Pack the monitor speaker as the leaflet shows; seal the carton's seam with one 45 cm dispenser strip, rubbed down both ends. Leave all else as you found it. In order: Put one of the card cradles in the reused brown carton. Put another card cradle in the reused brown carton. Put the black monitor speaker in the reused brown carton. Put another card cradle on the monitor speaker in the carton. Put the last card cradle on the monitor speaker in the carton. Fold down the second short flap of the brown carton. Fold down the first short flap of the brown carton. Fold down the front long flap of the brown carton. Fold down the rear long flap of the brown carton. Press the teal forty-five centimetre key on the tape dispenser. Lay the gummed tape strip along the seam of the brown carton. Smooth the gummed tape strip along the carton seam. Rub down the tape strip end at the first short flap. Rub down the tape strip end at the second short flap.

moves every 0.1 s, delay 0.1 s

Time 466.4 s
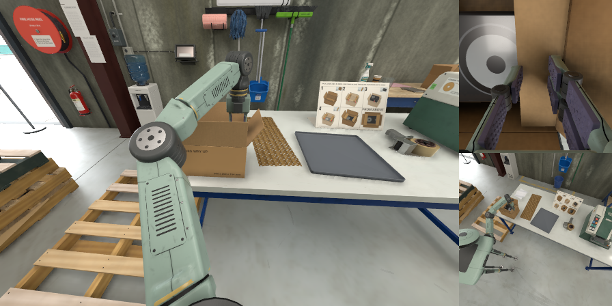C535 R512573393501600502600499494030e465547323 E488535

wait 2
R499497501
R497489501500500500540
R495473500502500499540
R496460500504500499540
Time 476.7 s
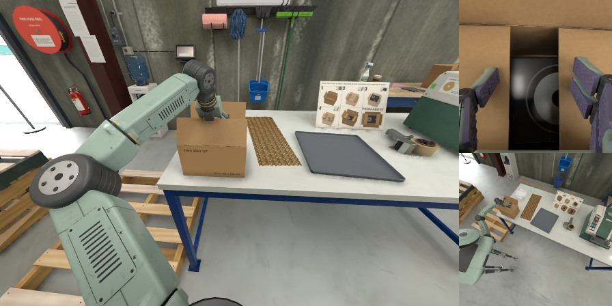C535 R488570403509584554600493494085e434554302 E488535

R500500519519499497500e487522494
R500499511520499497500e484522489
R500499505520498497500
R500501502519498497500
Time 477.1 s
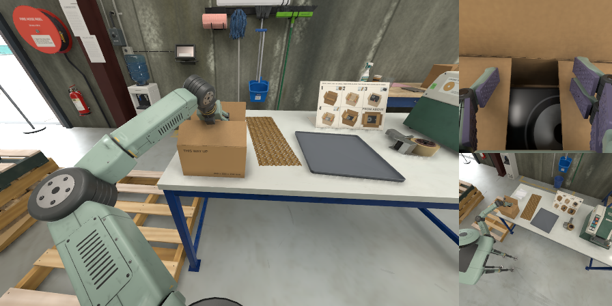C535 R489570410511570571599491494085e430561299 E488535

R500502500520497497500
R500500500521497496500
R500498502520497497500
R500499504518498498500
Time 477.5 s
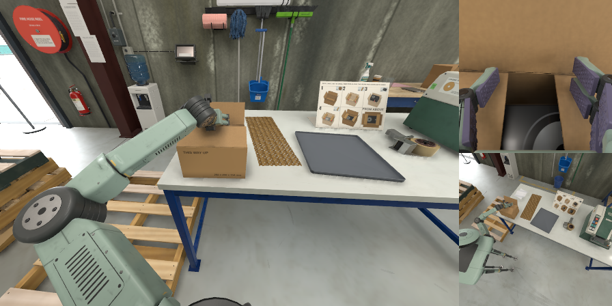C535 R489569411511546588599489494085e424569294 E488535

R500499503511499499500
hold
R500499500
hold
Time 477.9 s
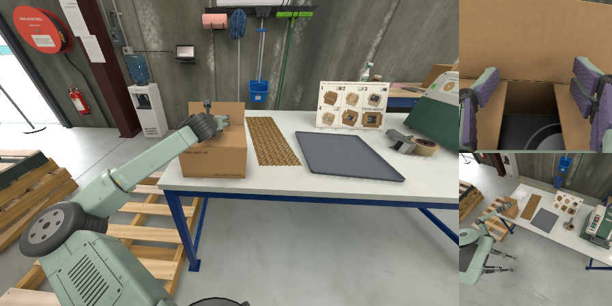C535 R489569412510531594599488494085e422577293 E488535

hold
R500494499
R500486498
R500473497
R500463496500500499525
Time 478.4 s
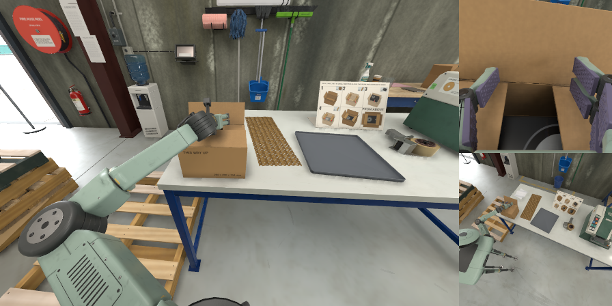C535 R489567412510531594599488494085e422576293 E488535

R500460496499499498500e505472501
R500465497496497495500
R500476500490494489500
R500488502485491483500
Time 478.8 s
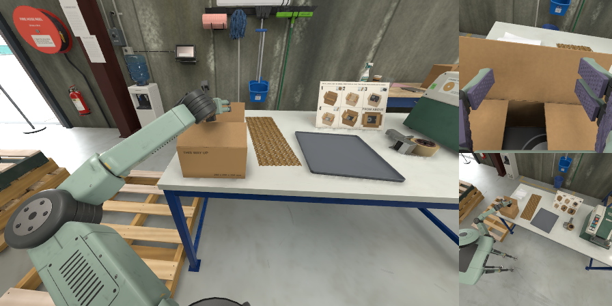C535 R489552410509533594599484496100e424566293 E488535

R500497504481488480500
R500501504480486478500
R500503504479483478500
R500503505479481479500
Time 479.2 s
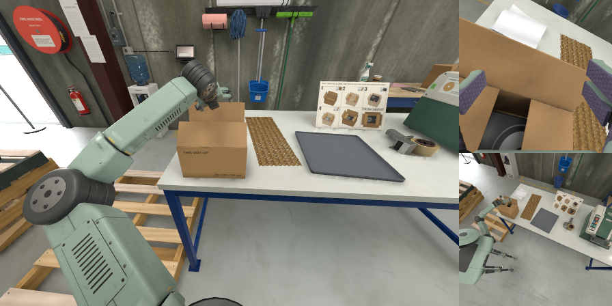C535 R489549411507553585590460517110e431559300 E488535

R500503505479480481500
R500503504480479482500
R500503504480478484500
R500503504480476485500
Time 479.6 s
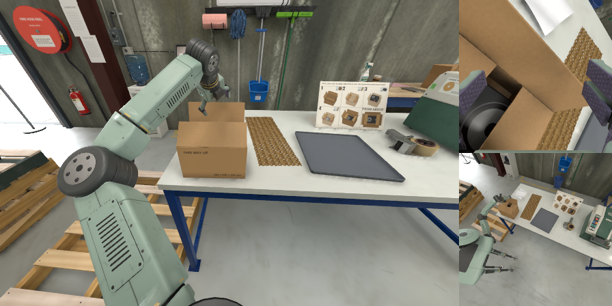C535 R489550413504574567566448553110e442552309 E488535

R500503504480475487500
R500503504481474489500
R500504505482474491500
R500507504482475493500
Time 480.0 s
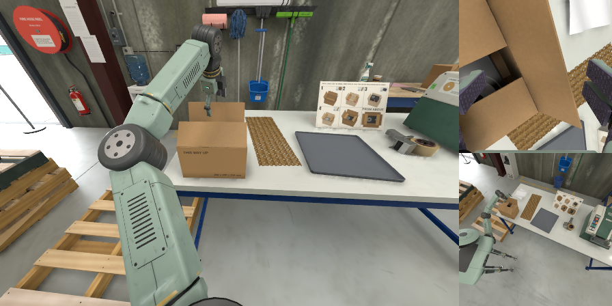C535 R489551415501590544532458585110e458545317 E488535

R500516502484482496500
R500523499487489498500
R498523494489495499500
R498515488491498500500
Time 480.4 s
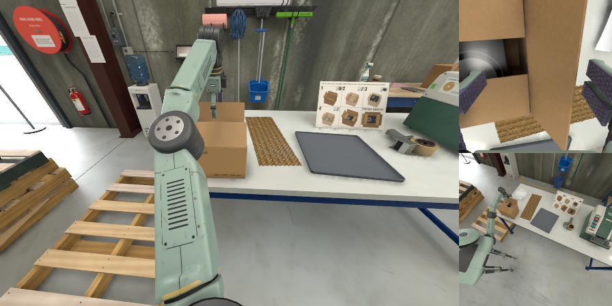C535 R489557415499597522505478597110e477542324 E488535

R499500481492500500500
R500489476493500500500
R499485471495500499500e479491488
R498491466497500498460e461493483
